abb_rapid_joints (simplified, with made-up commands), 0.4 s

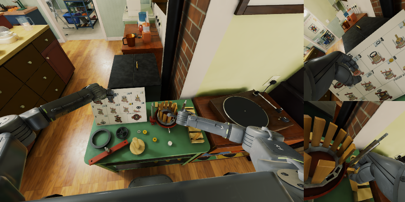R joints 35 45 -73 97 7 -72 102, 493 -241 113, 6 2 -100, 82 -56 4, 0, tips 12 32 104, 13 50 105, 6 37 58, -8 34 52, -18 33 47. L joints 63 43 -83 87 39 -53 63, 612 208 227, 1 -5 -100, -100 -6 -1, 20, tips 12 -23 105, 20 -55 106, 5 -56 105, -8 -33 56, -18 -33 50. Torso joints 864. Base. Head -6 52. Camera 130 -8 788, 62 -6 -78, -10 -99 0
T_ROB_R: MoveAbsJ [35.0,44.5,-73.2,97.2,7.1,-72.5,102.1], v10, fine, tool0;
T_ROB_R: g_MoveTo 0.0;
T_ROB_R: Set_thumb [12.5,31.5,104.4];
T_ROB_R: Set_index [13.4,50.3,105.1];
T_ROB_R: Set_middle [5.7,36.7,57.9];
T_ROB_R: Set_ring [-8.2,33.6,52.3];
T_ROB_R: Set_little [-17.9,33.0,46.9];
T_ROB_L: MoveAbsJ [62.8,43.4,-82.8,86.6,38.8,-52.7,62.7], v10, fine, tool0;
T_ROB_L: g_MoveTo 20.0;
T_ROB_L: Set_thumb [12.5,-22.9,104.5];
T_ROB_L: Set_index [19.8,-55.2,105.7];
T_ROB_L: Set_middle [5.1,-55.8,105.3];
T_ROB_L: Set_ring [-8.5,-33.4,55.7];
T_ROB_L: Set_little [-17.7,-33.1,49.8];
Set_torso [864.3];
Set_base [0.0,0.0,0.0];
Set_head [-5.8,51.5];

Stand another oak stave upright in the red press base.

T_ROB_R: MoveAbsJ [33.8,52.4,-71.6,105.4,9.1,-73.1,101.7], v100, fine, tool0;
T_ROB_R: Set_thumb [12.5,35.1,103.4];
T_ROB_R: Set_index [13.7,46.7,104.1];
T_ROB_R: Set_ring [-8.2,34.6,51.4];
T_ROB_R: Set_little [-18.0,33.2,47.4];
T_ROB_L: g_MoveTo 20.3;
T_ROB_L: Set_thumb [12.6,-23.0,104.5];
T_ROB_L: Set_index [19.5,-54.5,105.7];
T_ROB_L: Set_middle [5.1,-55.7,105.4];
T_ROB_L: Set_little [-17.4,-33.1,50.0];
